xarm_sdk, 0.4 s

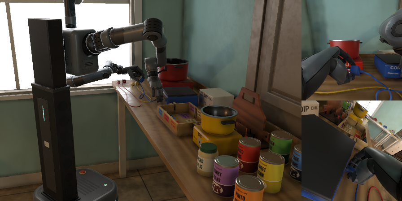R 327 -410 41, 7 -8 -99, -66 -75 1, 14, tips 14 31 123, 25 62 124, 6 62 124, -14 43 56. L 427 -178 106, 15 -75 -65, -86 23 -46, 7, tips 8 -30 122, 25 -62 125, 6 -45 63, -14 -43 56. Base. Camera -988 -1452 574, 73 61 -31, 65 -76 1
right.set_servo_cartesian([326.8, -410.1, 40.8, 179.5, -5.9, -41.6])
right.set_gripper_position(127)
right.move_thumb(14.2, 31.1, 122.7)
right.move_index(24.9, 62.1, 124.0)
right.move_middle(5.6, 61.9, 123.7)
right.move_ring(-13.6, 43.1, 56.2)
left.set_servo_cartesian([427.2, -178.0, 106.0, -144.5, -37.6, -128.3])
left.set_gripper_position(62)
left.move_thumb(8.0, -30.1, 122.2)
left.move_index(24.9, -62.3, 124.5)
left.move_middle(5.6, -44.9, 63.2)
left.move_ring(-13.6, -43.2, 56.2)
base.move(0.0, 0.0, 0.0)

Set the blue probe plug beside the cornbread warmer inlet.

right.set_servo_cartesian([334.4, -415.8, 40.8, 179.7, -6.4, -41.5])
right.set_gripper_position(5)
right.move_thumb(25.3, 76.5, 96.9)
right.move_index(22.9, 38.0, 113.0)
right.move_middle(5.6, 35.8, 108.7)
right.move_ring(-13.4, 43.2, 56.3)
left.set_servo_cartesian([428.6, -179.0, 105.1, -144.7, -37.6, -128.2])
left.set_gripper_position(0)
left.move_thumb(21.6, -66.7, 106.2)
left.move_index(22.0, -27.3, 105.1)
left.move_middle(5.6, -44.9, 63.1)
left.move_ring(-13.5, -43.3, 56.1)
